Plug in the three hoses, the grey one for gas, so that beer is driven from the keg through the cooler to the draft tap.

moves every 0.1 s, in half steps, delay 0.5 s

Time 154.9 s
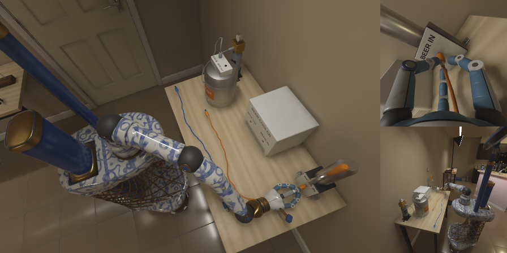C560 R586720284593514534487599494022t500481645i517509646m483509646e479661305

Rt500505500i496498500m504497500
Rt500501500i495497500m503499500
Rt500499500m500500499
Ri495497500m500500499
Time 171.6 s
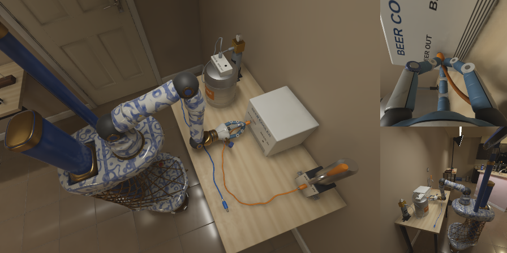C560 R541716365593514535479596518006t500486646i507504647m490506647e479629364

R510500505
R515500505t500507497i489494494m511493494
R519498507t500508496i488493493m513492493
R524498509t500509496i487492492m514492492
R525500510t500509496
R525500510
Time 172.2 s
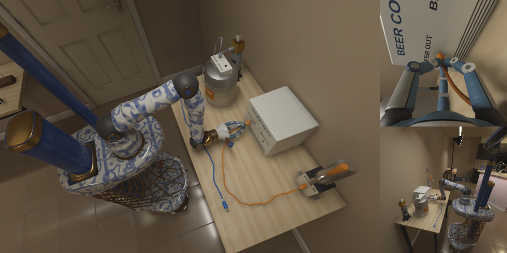C560 R541716365593514535479596518004t500488646i507504646m491505646e479629364

R525500510
hold
R518500508
R511500504
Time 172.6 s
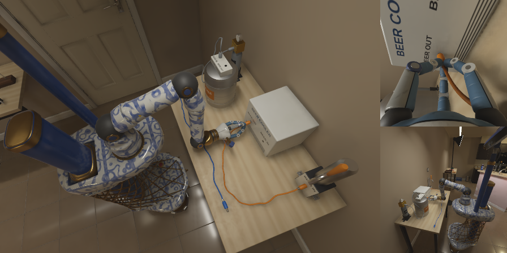C560 R542716365593514535479596518004t500489645i507505646m491506647e479629364

R504500502
R500500500
hold
R503500500
hold
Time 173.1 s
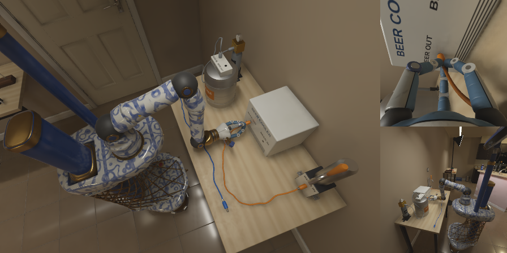C560 R542716365593514535479596518004t500489645i507505646m491506647e479629364

hold
R503498500
hold
R507498502e500496494
R514498504m514491491e500496494
R519498507e500498497
R525498510
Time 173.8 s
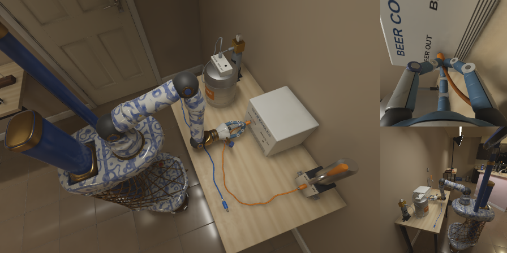C560 R541716365593514535479596518004t500489645i507504646m491506647e479629364

R528498510
R529498512
R529500512
R526500512
R519500507
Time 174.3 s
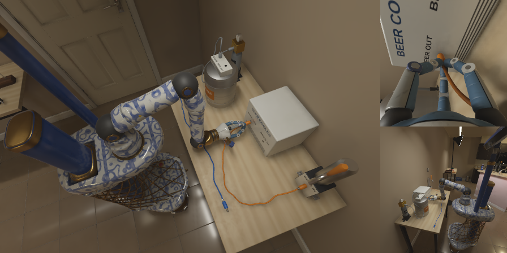C560 R542716365593514535479596518004t500490645i507505646m491507647e479628363

R511500504
R504500502
R497498500
hold
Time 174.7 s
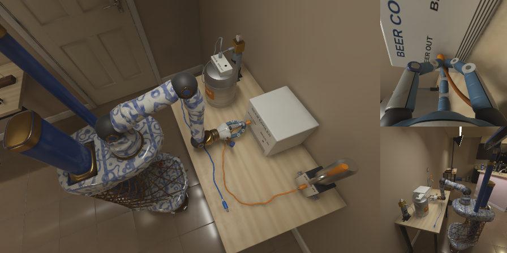C560 R542716365592514535479596518004t500490644i507506646m491507647e479628363

hold
Rt500507497i489493493m513491492
Rt500508496i487492492m515491491
hold
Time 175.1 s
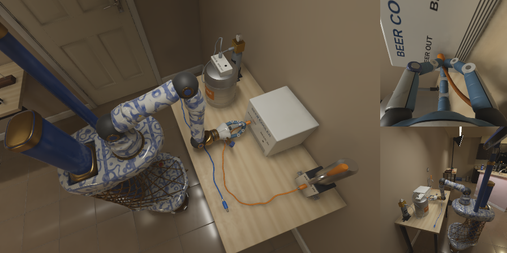C560 R542716365593514535479596518004t500489645i507505646m491506647e480628364

hold
R503500500
R508500503
R517500507
R522500510
R528500510
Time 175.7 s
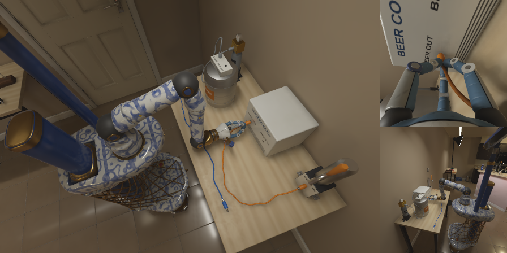C560 R542716365593514535479596518004t500489645i507504646m491506647e479628364

R532500512
R535500512
R535500512
R525502510t500506498i490493494m512492493
R514502504t500502500i495495497m508494496
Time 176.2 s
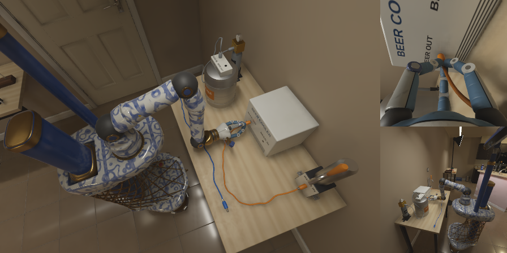C560 R542716365593514535479596518004t500490645i507505646m491507647e479628364

R501502499
R492502494t500504499i494495496m509494495
R486500493t500505498i492495495m510494494
R486500493t500507497i491495494m511493493
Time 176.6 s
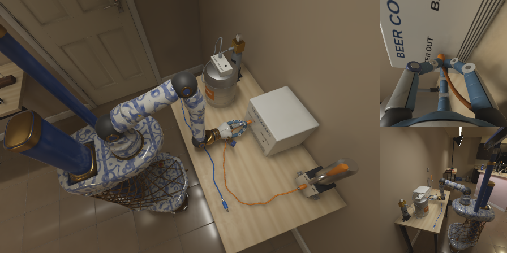C560 R544715366592514535479596518004t500490644i506505646m491507647e479628364

Rt500508496i490494494m512493493
Rt500509496i489494493m513492492
Rt500510495i488493492m514492491
Rm514492491
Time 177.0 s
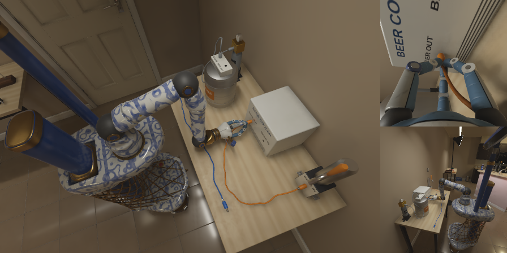C560 R543716366592514535479596518004t500488646i507504646m491506647e479628364

R496500498t500504497i494497495m508495494
R496498498t500494499i507504499m495503498
R479488492t500486501i515509501m487507500e498488491
R463472479501502501500t500486501i517510502m485508501
R464446462509508513500m488506501
R472432442518514529500t500497500i506504500m495503500
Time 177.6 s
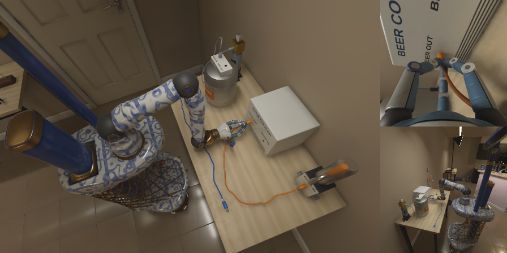C560 R543716366593514535479596518004t500488646i507503645m491505647e479628364

R477456411524526543500i501501500m499501500
R480490387527536551500
R476512380529546557500
R466518380528552558500
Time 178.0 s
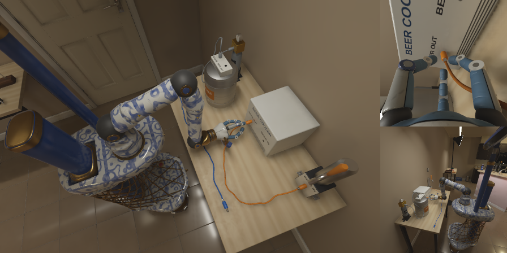C560 R536708360593519532473593523036t500473647i523513647m477513646e477620362

R456518384522558555500
R452518388517564552500
R449516388507568547500
R446514388496570544500
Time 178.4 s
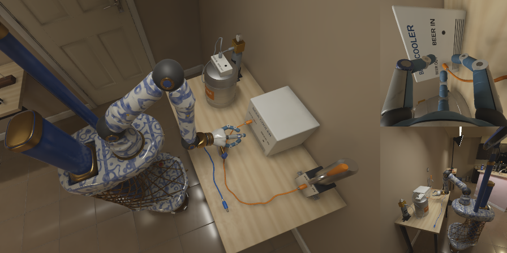C560 R531707335586549513452571552037t500473647i523513647m477513647e467600350

R445512389479570540500
R447510395464564535500
R460516415449544529500
R474524432440524526500
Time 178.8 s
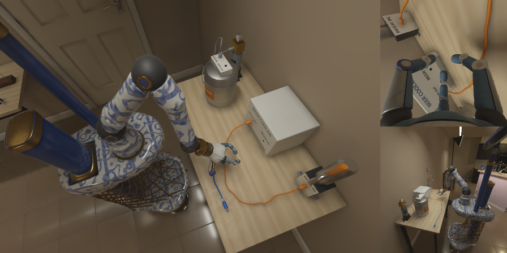C560 R521711313567573487460550577037t500474647i523513647m477513647e458589343

R492532454455508518500
R497538473474502510500
R498528486
R500510497
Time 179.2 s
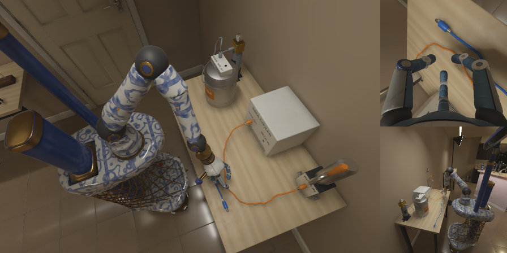C560 R508714290533578447481560578036t500474647i523513647m477513647e463600365

hold
hold
hold
hold
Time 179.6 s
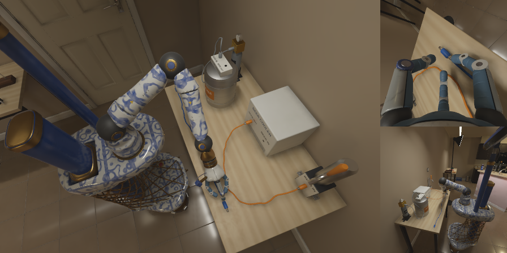C560 R507720282524567430478574564036t500474647i523513647m477513647e469622381

R505506488
R512516474
R515526465
R512532465
R507530472
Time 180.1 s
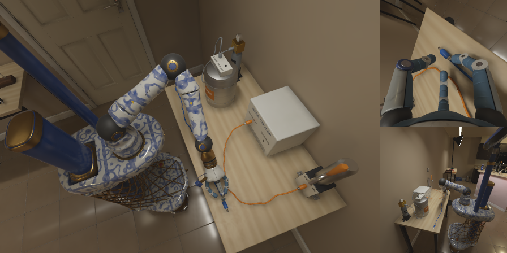C560 R507720282524567430478574563036t500474647i523513647m477513647e469623382

R504524483
R502514493500500500500
hold
hold
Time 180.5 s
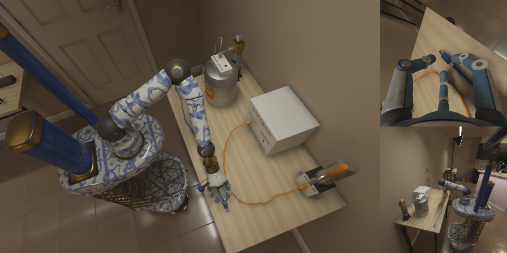C560 R509725276524567430478574563036t500474647i523513647m477513647e474627376

R501502501t500503500i498499500m502499500
R501506501t500505500i496498500m504498500
R500508500t500505500
R500510500t500505500i496499500m504499500
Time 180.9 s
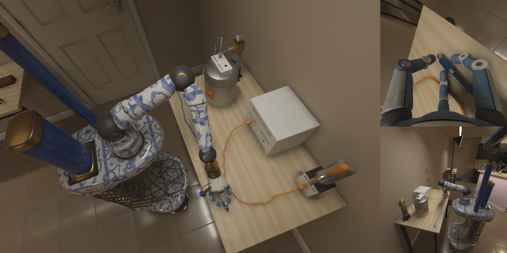C560 R510728273524567430478574563036t500474647i523512646m477513646e476630374

R500510500t500505500i496500501m504499501
R499510499t500505500i496501501m504500501
R500510497t500505500i495502501m504501501
R500508497t500503500i495502501m505501501
Rt500500499i500505501m503503501
